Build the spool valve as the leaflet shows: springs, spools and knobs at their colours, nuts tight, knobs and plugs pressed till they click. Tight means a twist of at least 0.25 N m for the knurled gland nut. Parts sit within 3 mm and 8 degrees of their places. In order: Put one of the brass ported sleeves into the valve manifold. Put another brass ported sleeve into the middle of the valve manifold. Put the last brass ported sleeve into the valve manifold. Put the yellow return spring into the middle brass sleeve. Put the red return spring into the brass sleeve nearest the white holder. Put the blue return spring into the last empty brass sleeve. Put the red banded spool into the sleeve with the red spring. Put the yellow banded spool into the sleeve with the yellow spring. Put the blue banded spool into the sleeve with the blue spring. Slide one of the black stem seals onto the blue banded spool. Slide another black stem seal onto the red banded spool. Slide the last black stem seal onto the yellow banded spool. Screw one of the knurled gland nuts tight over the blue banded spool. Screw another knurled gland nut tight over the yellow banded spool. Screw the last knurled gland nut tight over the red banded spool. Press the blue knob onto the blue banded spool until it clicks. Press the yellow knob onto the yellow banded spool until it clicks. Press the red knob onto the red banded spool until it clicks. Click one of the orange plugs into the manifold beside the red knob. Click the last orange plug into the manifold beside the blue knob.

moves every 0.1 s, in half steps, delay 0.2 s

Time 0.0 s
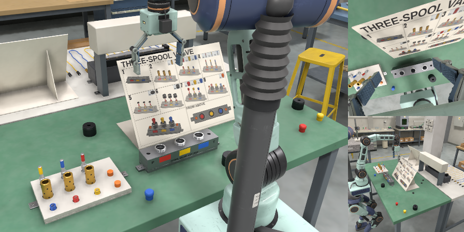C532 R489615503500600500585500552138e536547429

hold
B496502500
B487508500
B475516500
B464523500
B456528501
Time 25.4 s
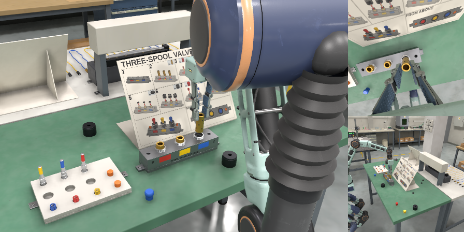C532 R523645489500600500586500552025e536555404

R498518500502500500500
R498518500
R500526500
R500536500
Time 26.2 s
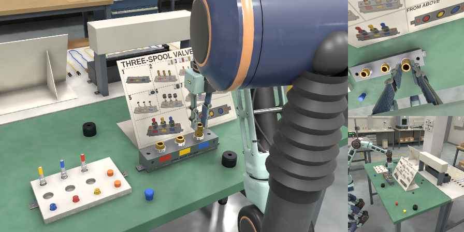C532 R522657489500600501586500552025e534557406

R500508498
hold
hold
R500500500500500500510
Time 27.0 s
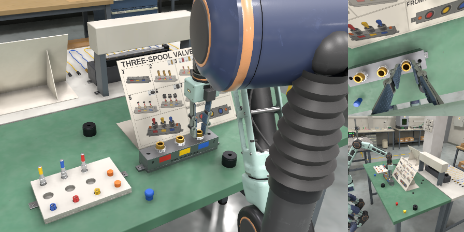C532 R522661489500600501586499552035e534558407

hold
R497484497
R491468494
R472466477
R451476460
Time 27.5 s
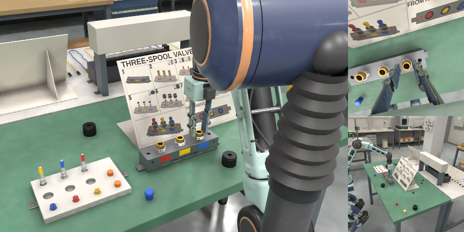C532 R522659489500600501586499552036e534557406

R431490444498500500500
R420502435498500500494
R415508432
R415508432
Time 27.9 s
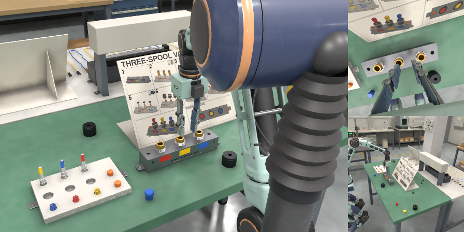C532 R510655479500600501586499552036e533554400

R413508429
R413510429
R415510432
R417512432498500502500
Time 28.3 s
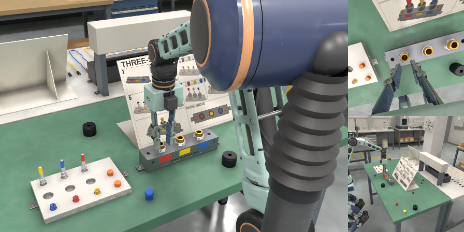C532 R491656464500600501586499552030e529551392

R415512432
R415512432
R413512429
R417512432
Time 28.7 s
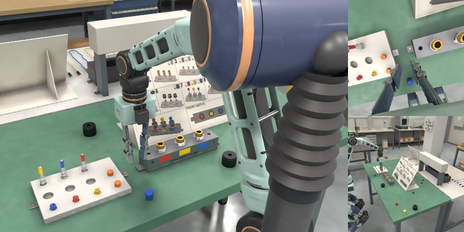C532 R473659449500600501586499552030e525551388

R422514437
R429518443
R448522460
R472524477
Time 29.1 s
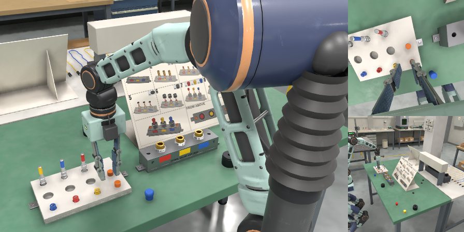C532 R455662435501600501586499552030e519552386

R492516492
hold
hold
hold
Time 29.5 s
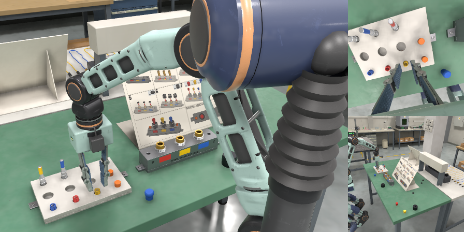C532 R450666430500600501586499552030e514554386

R500510500
R498520500
R498522500
R500518500
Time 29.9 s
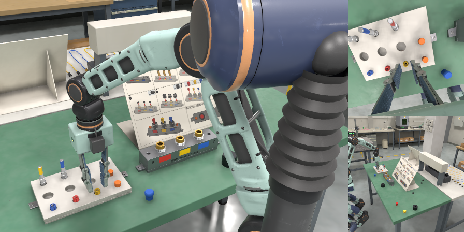C532 R450667430500600501586500552030e514554386

R500512500
R500506500
R500504500
hold
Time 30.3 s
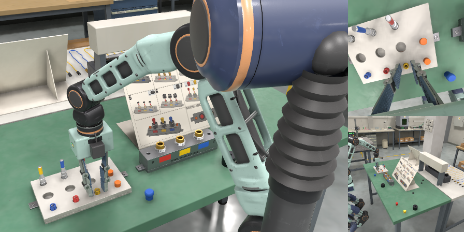C532 R450671430500600500586500552030e513555387

R500500500500500500470
hold
hold
hold
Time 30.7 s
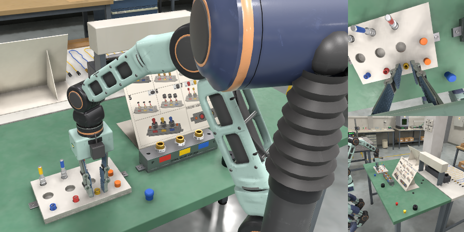C532 R450671430500600500586500552025e512555387

hold
hold
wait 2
R500480500
R502458500
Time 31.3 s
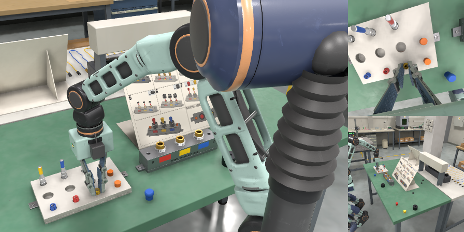C532 R450671430500600501586500552014e512555387

R510438508
R522434519
R547446539
R567464558
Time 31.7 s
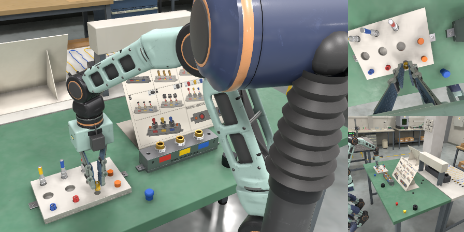C532 R450663431500600501585500552014e516553385

R579478567
R581480569
R584482572
R584482574
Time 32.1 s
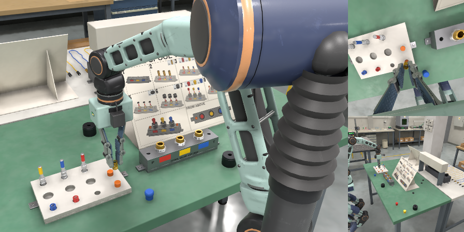C532 R466653444499600500586500552014e525551386

R584482574
R584482574
R584486574
R582492572
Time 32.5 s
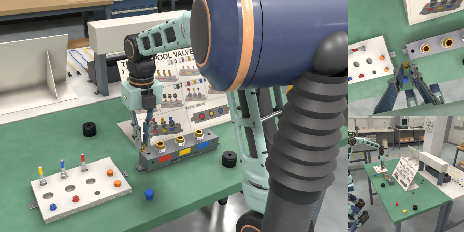C532 R482650458499600500586500552014e528550388

R579500569
R572506563
R550514542502500498500
R528518523
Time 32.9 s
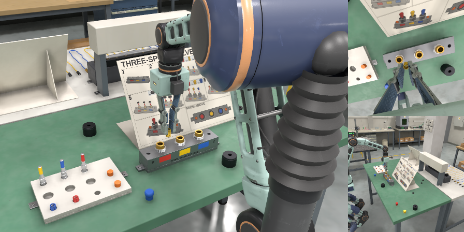C532 R500648473499600500586501552014e531552395

R510512508
hold
hold
hold
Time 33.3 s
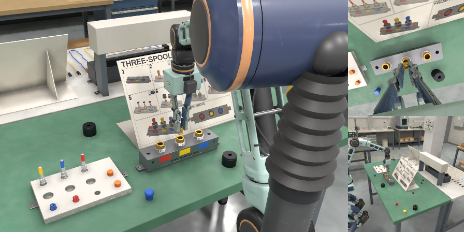C532 R507651480500600501586500552014e532554399

hold
R498508500500500502500
R498516502
R500520502
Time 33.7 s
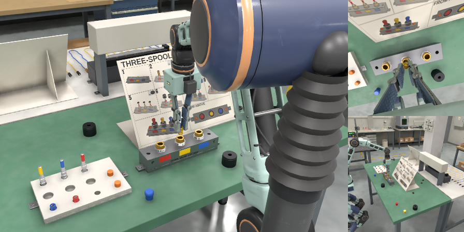C532 R507651480500600501586500552014e532554399

R500518502
R500516500
R500516500
R500516500
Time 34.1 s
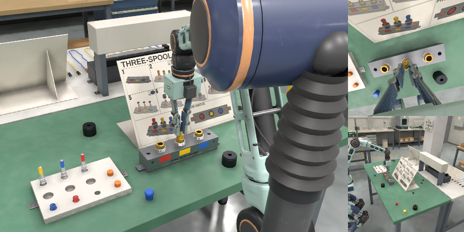C532 R507655480499600501586500552014e531554400

R500514500
R500508500
hold
hold
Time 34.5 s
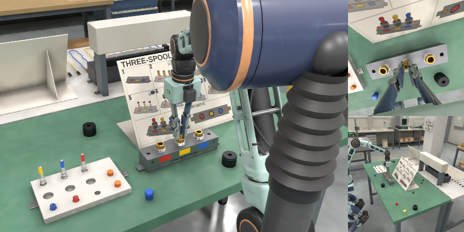C532 R507658480499600500586500552014e531555401

R500500500500500502511
hold
R500500500500500500500
hold
hold
